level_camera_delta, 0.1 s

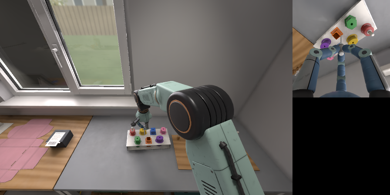R -11 573 475, 3 100 5, -39 -3 92, 7, tips 0 -12 146, 10 5 146, -9 5 146. Base. Camera 799, 0 58 81, 100 0 0

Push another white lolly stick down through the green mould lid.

R460511498500500501493t500507497i490495495m510494495 B500500500
